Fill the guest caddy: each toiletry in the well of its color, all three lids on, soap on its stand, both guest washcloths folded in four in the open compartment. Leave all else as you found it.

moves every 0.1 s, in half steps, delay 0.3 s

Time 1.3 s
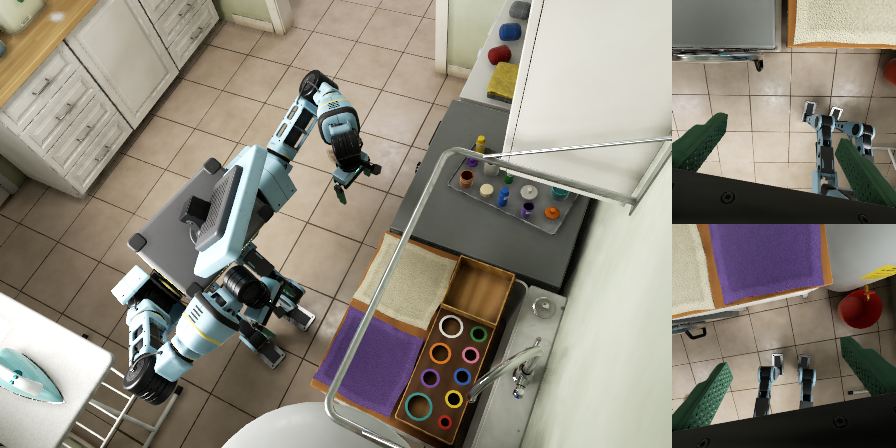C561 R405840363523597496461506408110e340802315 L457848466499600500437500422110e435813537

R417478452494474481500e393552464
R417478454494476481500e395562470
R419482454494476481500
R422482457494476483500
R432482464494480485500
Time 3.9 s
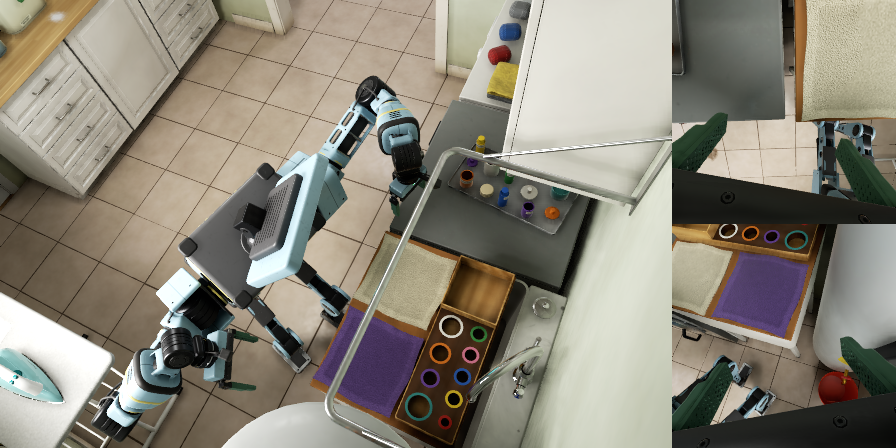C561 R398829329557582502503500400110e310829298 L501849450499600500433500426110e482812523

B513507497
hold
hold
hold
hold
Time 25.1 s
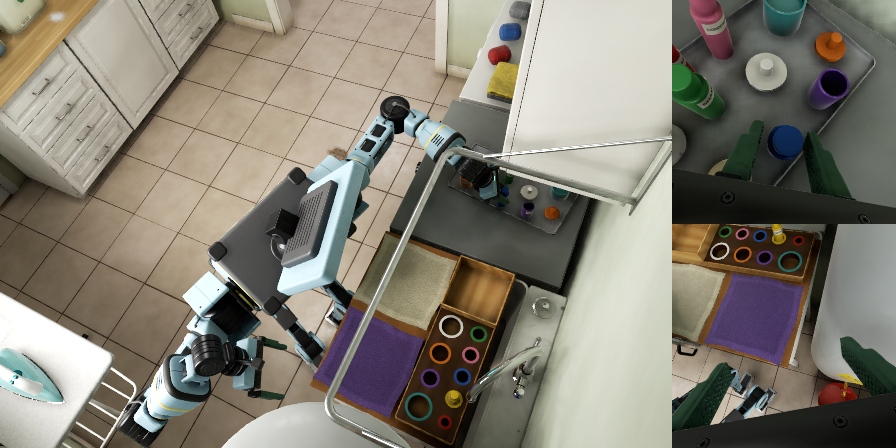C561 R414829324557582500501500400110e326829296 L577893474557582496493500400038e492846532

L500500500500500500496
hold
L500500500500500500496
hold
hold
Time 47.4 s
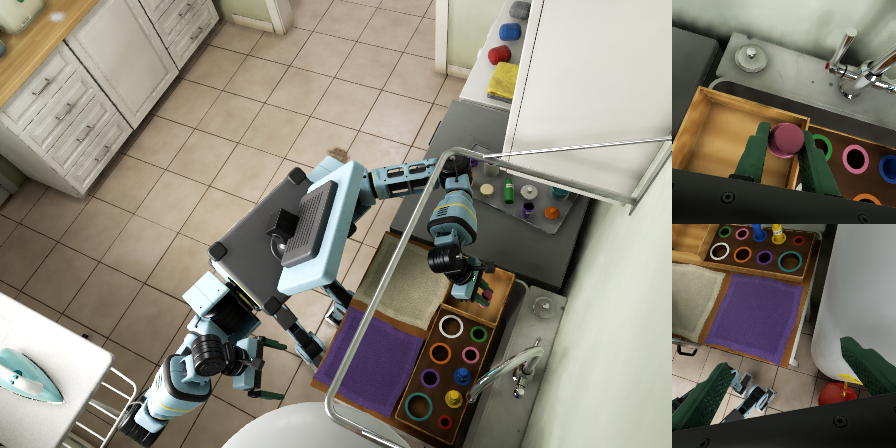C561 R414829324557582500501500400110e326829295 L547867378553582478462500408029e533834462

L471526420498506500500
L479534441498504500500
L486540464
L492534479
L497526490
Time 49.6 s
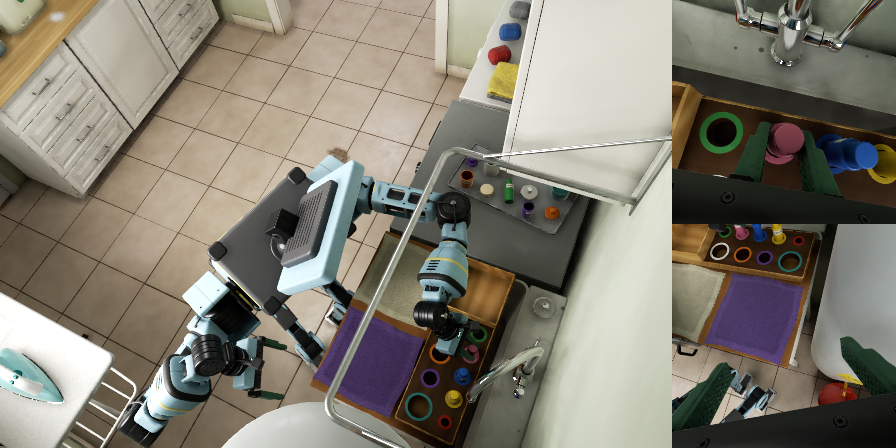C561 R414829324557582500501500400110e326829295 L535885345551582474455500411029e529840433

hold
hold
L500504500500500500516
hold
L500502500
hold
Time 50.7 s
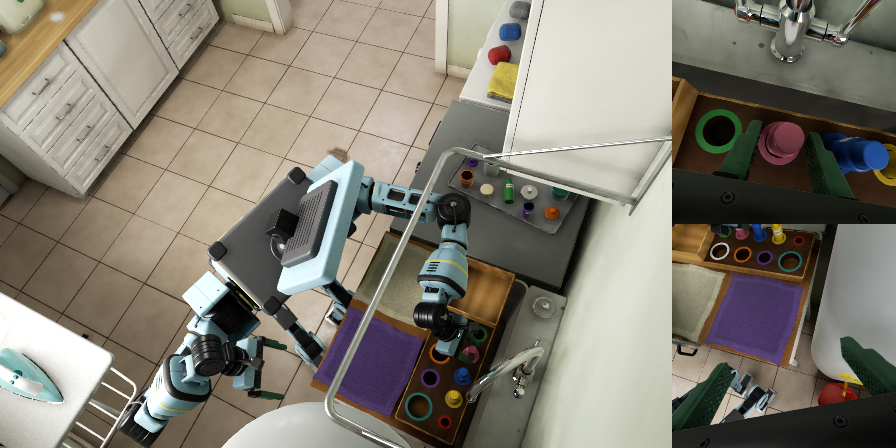C561 R414829324557582500501500400110e326829295 L535887345551582474455500411045e529841433

L483464508
L485468508
L487474507e500480504
L491482505
L496490504
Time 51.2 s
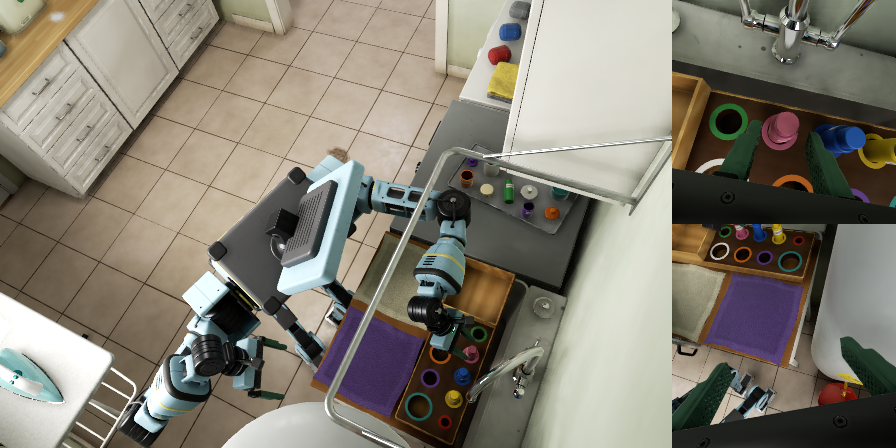C561 R414829324557582500501500400110e326829295 L531879347551582474455500411045e529838434

hold
hold
hold
L499498510
L499494526500498500503
L499488542500496500500
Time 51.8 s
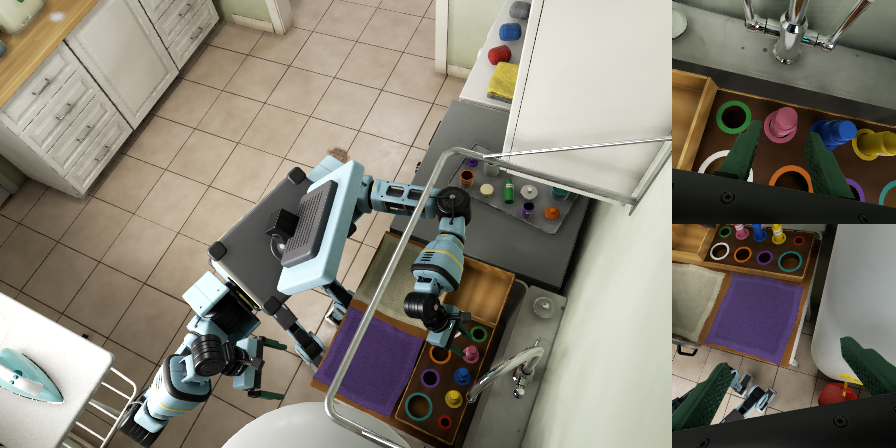C561 R414829324557582500501500400110e326829295 L529876348551582474455500411045e529835434

L498484556500494500503
L498482572500494500500
L498480586500494500503
L501478597500492502500e511490582
L504480603502492500500e504488587
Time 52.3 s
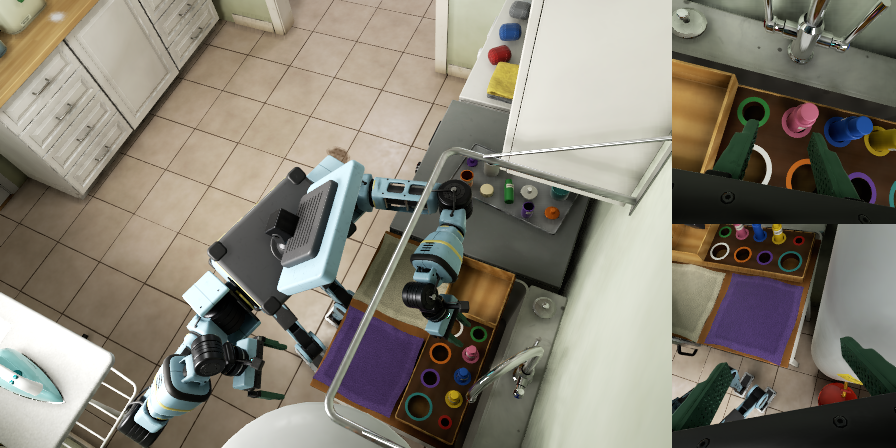C561 R414829324557582501501500400110e326829295 L529874355551582475457500410051e530835441

L508484604502492500500e501494595
L511490602500492500505e495502596
L515492602500490500500
L518496605502490502503
L522498603502492500500
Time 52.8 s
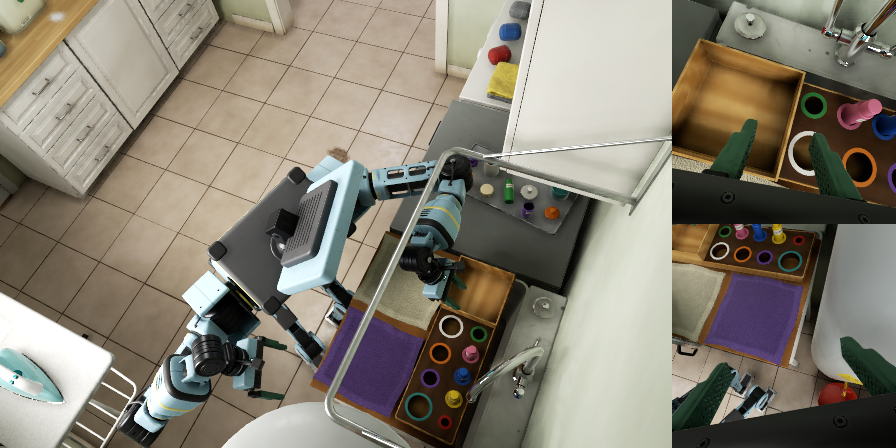C561 R414829324557582501501500400110e326829295 L529869383553582479463500407054e532833464

L522500603500492500503
L523502601500490500500
L525504601502490500500
L527504602502492500500
L527502602500492500505
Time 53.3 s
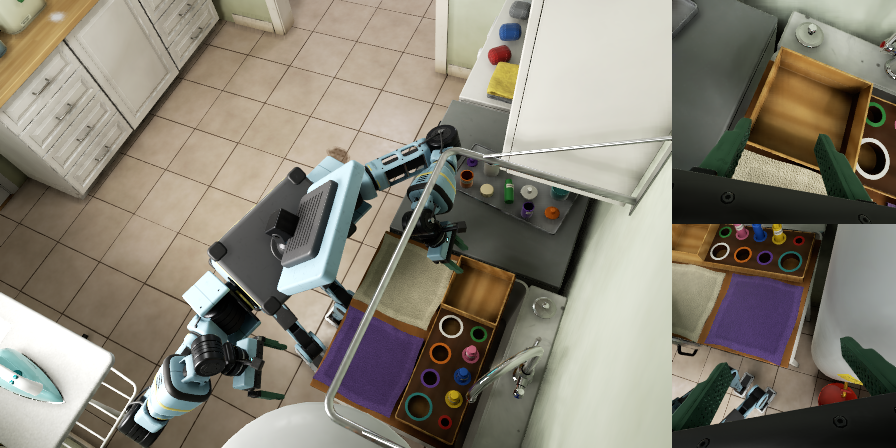C561 R414829324557582501501500400110e326829295 L534867411555582483471499404065e526837493

L524502603500490500500
L525504601502492500503
Re498500500 L527504602502492500500e416530569
L527504602500490500503e417534557
L529508602500490500500e416530551
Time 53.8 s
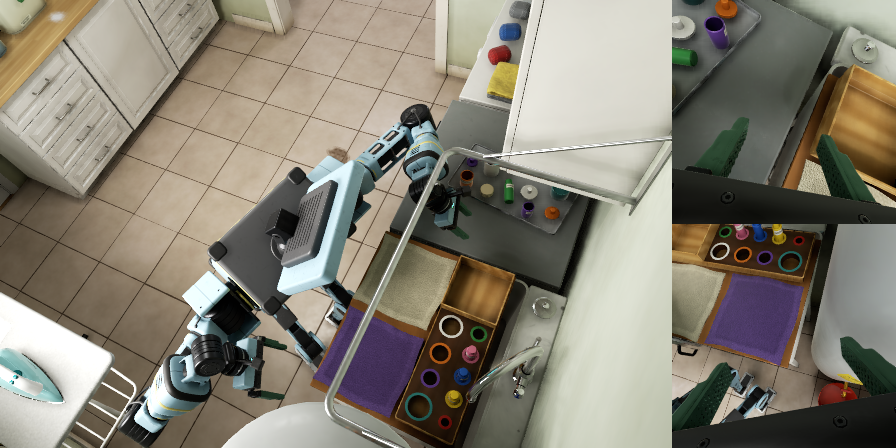C561 R414829324557582501501500400110e326829295 L541868439556582487479499402070e508843520

L529512600500490500500e421524539
L531512598500492500500e426518532
L533514598502492500500e435516525
L535520597502492500500e444514518
L537524595500492498500e448516514
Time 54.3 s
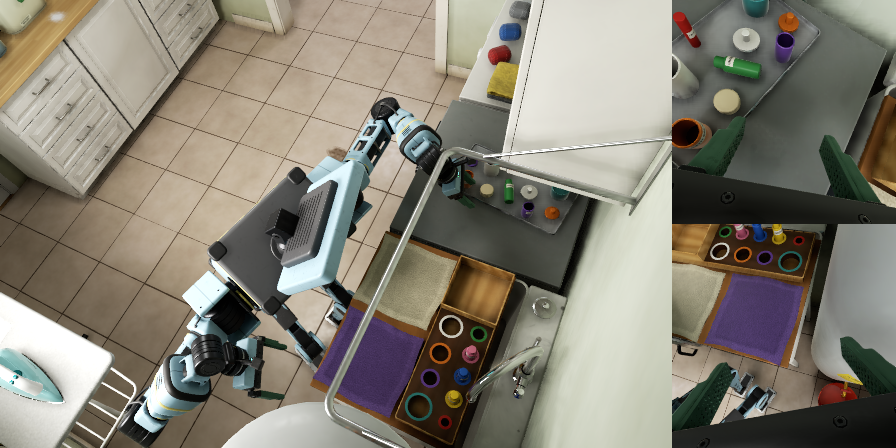C561 R414829324557582501501500400110e326829295 L548870467556582492487499401076e484851536

L538526589500492498500e458512511
L535528580500492500500e475508505
L531522568500494500500e488508501
L526518555500494500500
L518514540
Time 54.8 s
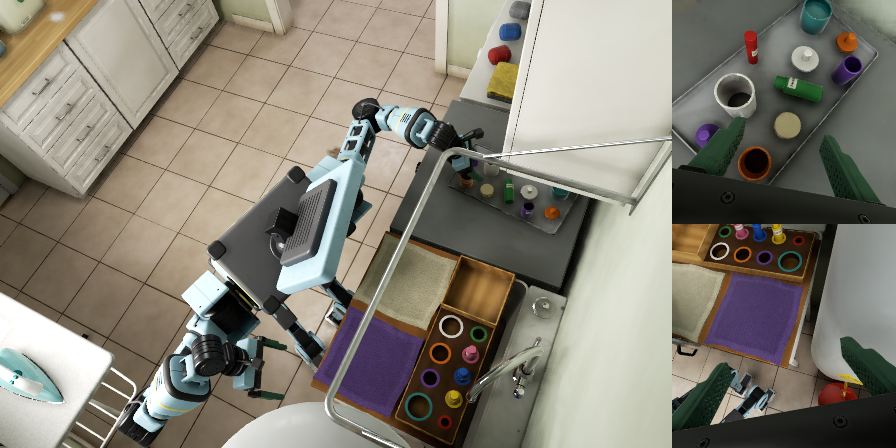C561 R414829324557582501501500400110e326829296 L558876493557582496494500400076e469855541

L511508527
L506504515502498500500
hold
L500500498
hold
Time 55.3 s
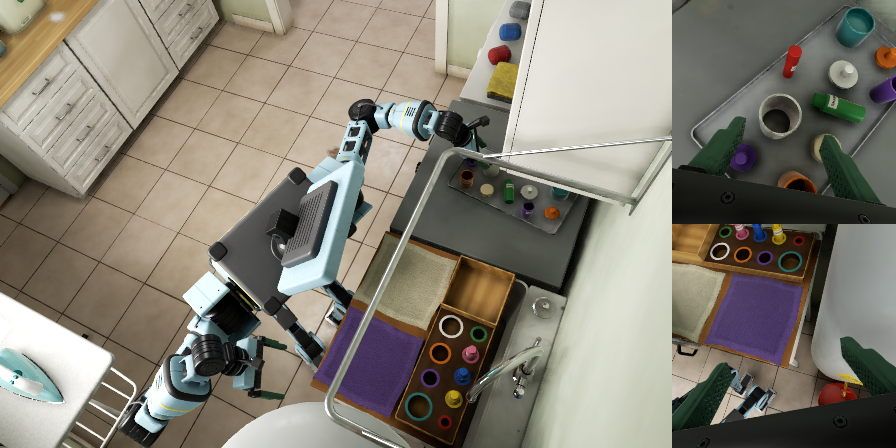C561 R414829324557582500501500400110e326830295 L563880506557582498498499400076e466856541

hold
hold
L506508501
L512516499
L518526500
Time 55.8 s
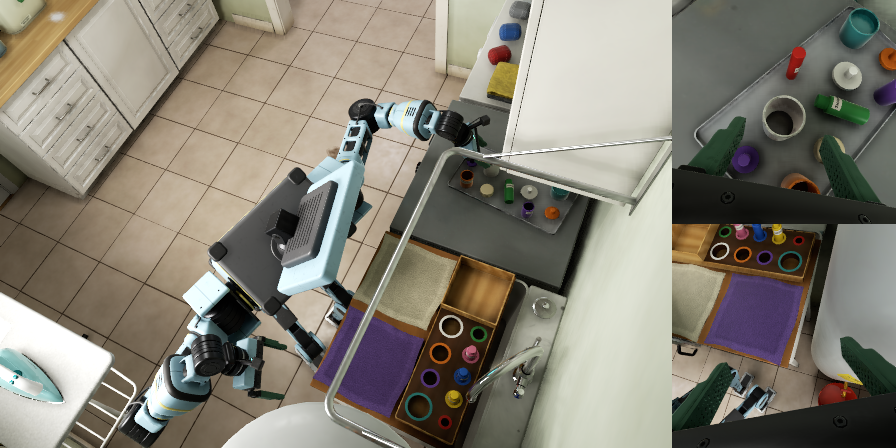C561 R414829324557582500501500400110e326830295 L564880507557582499499500400076e467856541

L524532501
L526536501e515506496
L524534501e517510494
L518526500
L512518499
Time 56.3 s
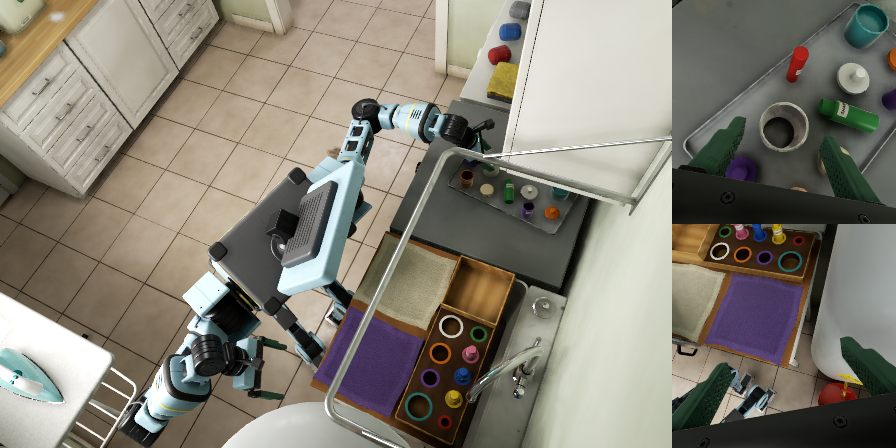C561 R414829324557582500501500400110e326830295 L569887507557582499499500400076e469855541

L506508501
L502504500
hold
L500500500500500500496
hold
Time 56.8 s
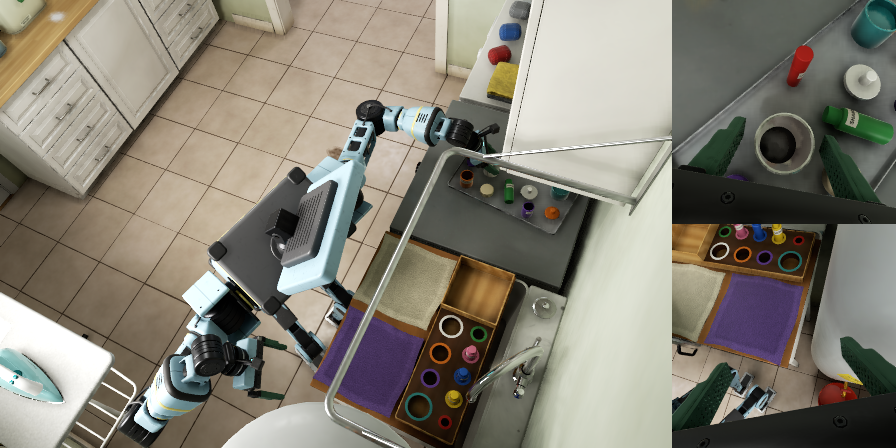C561 R414829324557582500501500400110e326829295 L572892507557582499499500400076e472856540

L500500500500500500496
L500500500500500500496
L500500500500500500496
L500500500500500500496
L500500500500500500496
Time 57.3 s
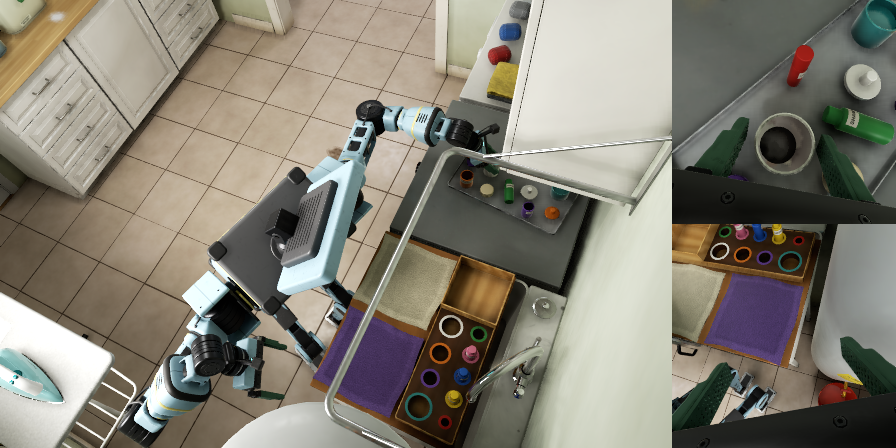C561 R414829324557582500501500400110e326829295 L572892507557582499499500400070e472856540

L500500500500500500496
L500500500500500500496
L500500500500500500496
L500500500500500500496
L500500500500500500496
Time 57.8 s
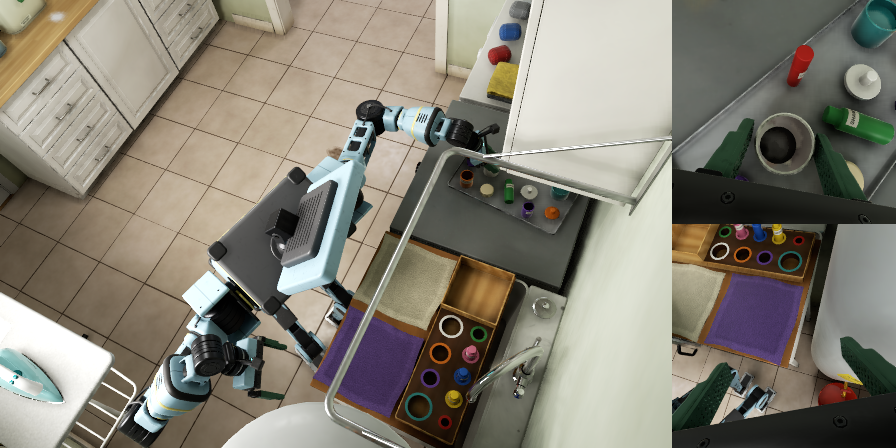C561 R414829324557582500501500400110e326829295 L572892507557582499499500400058e472856540

L500500500500500500496
L500500500500500500496
hold
L500500500500500500496
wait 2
L500486500
L500472500
L500456498
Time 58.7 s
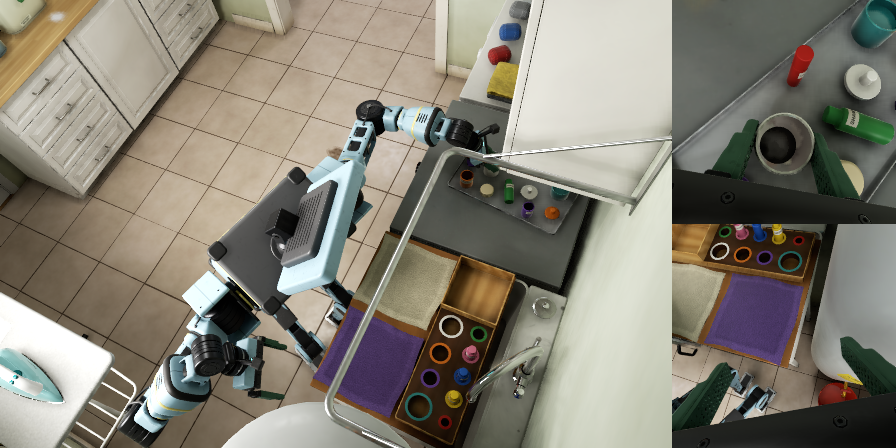C561 R414829324557582500501500400110e326829295 L572892507557582499499500400052e472856540

L498442498
L495430491e512494497
L488428479e517496496
L477440451500506498500e515498496
L464458427500512500500
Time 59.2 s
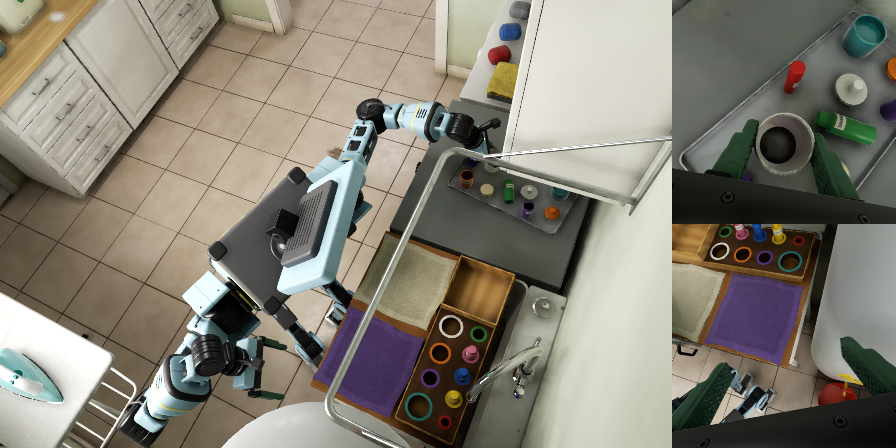C561 R414829324557582500501500400110e326829295 L572883507557582499499500400052e473854540

L460474413500512500500
L458488407500510500500e523494493
L459494403498510500500e527496491
Re498498502 L461494403498510500500e536492486
L463494403500510500500e544486483
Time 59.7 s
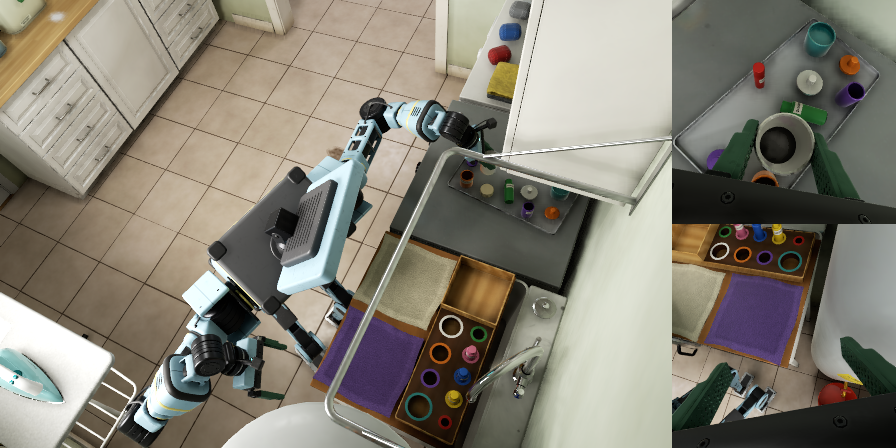C561 R414829324557582500501500400110e326829295 L565869492557582496492500400052e477853539

L465494401500510500500e553484476
L465496401500512502500e560482471
L465496401500510502500e565480463
L465498401500510500500
L467496402498510500500
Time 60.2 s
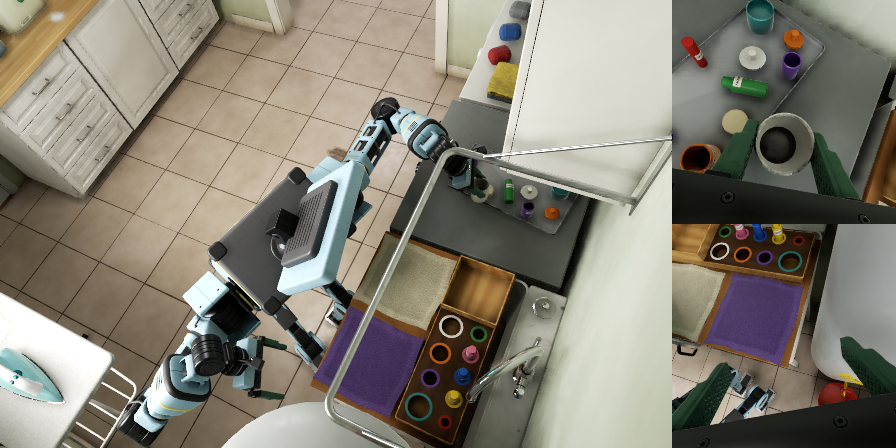C561 R414829324557582500501500400110e326829296 L554868466557582491483500401052e488850534

L467496400498510500500
L467496400500510500500
L467496402500510500500
L465496401500510500500
L465496401500510500500e557470406
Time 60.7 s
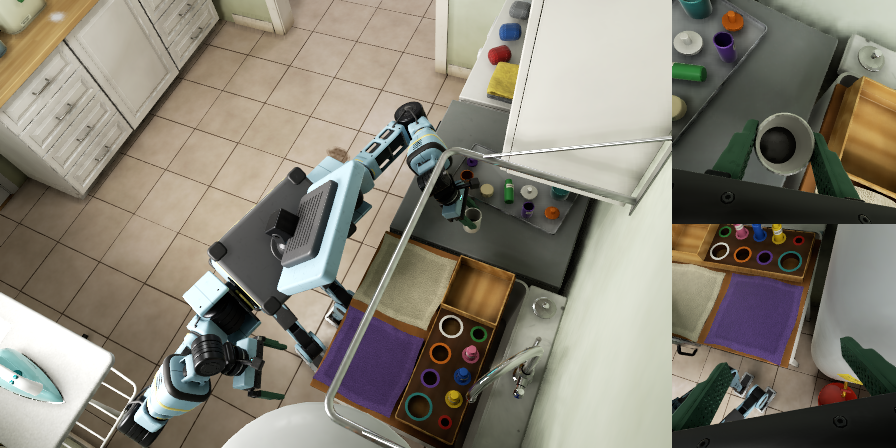C561 R414829324557582500501500400110e326829296 L545867439555582485474500403052e507843521

L467498402500510500500
L469498402498510500500
L469500400500508502500
L469500400500506500500e529480391
L469502400500506500500e520482394
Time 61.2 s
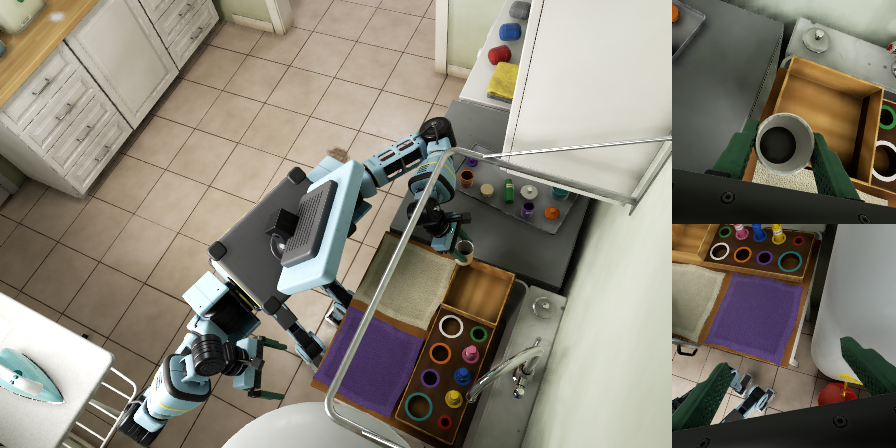C561 R414829324557582500501500400110e326829296 L536866412554582481465500406052e525836496

L471502402498508500500e511488401
L471508404498508500500e503492400
L474518408500506500500e499498405
L477526419500506500500e495504419
L486540448
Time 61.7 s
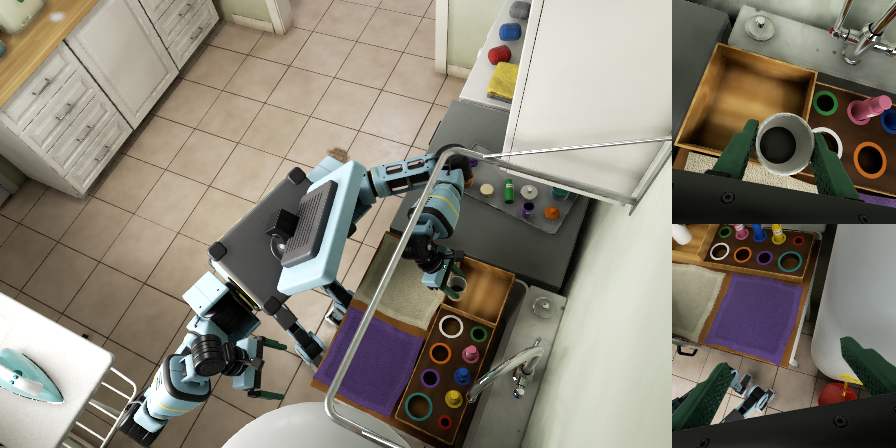C561 R414829324557582500501500400110e326829296 L528866384552582477459500409052e532832466

L495546475
L501542494
L500528500
L500514502
L500504500
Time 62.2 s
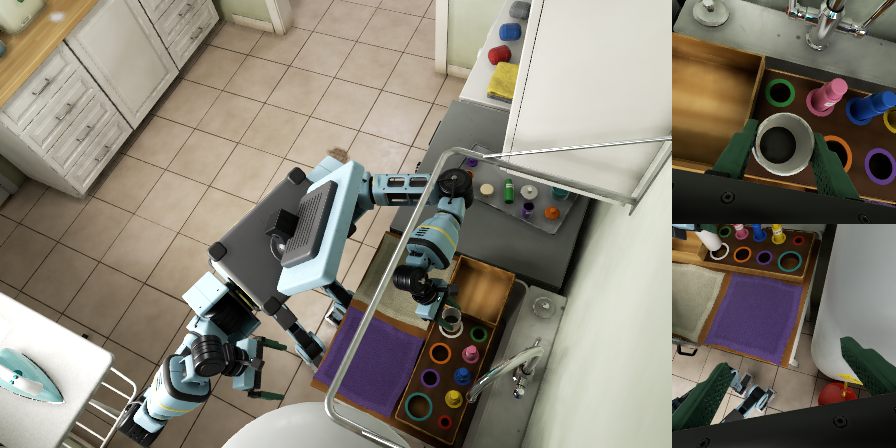C561 R414829324557582500501500400110e326829296 L523875366551582475456500410052e532834448

hold
hold
L500502502
L500504502
L500504502
L500506500
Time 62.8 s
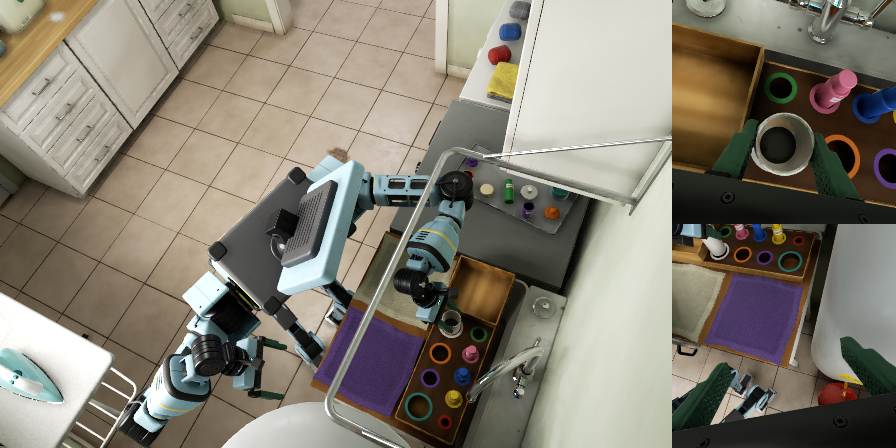C561 R414829324557582500501500400110e326829296 L523879366551582475456500410052e532837448

L500510500
L500512500
L500514500
L500516500
L500516500
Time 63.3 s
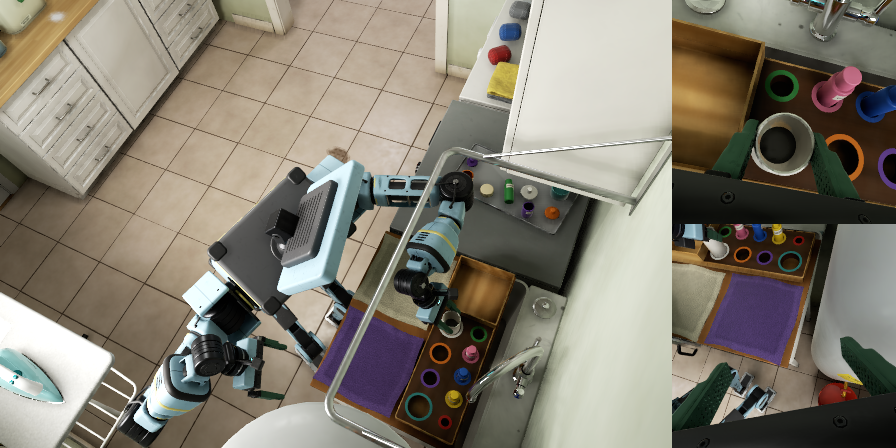C561 R414829324557582500501500400110e326829296 L523881367551582475456500410052e532838448

L500514500
L500510500
L500506500
hold
hold
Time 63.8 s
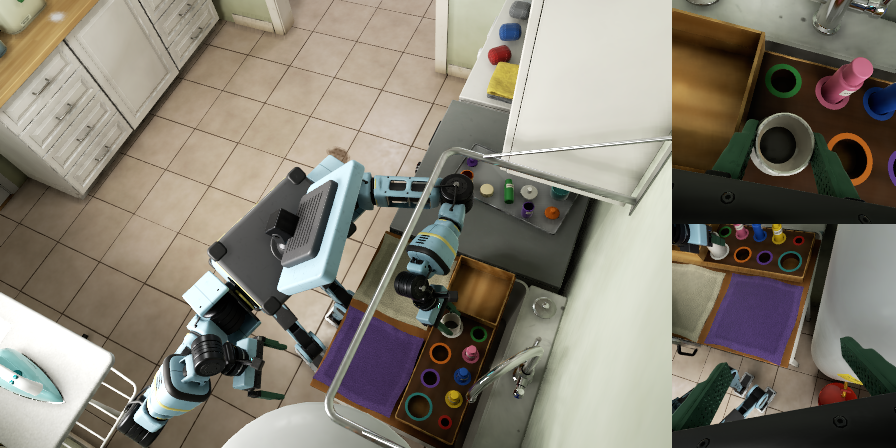C561 R414829324557582500501500400110e326829296 L523885366551582475456500410052e532840448

L500500500
hold
L500500500500500500510
L500500500500500500507
hold
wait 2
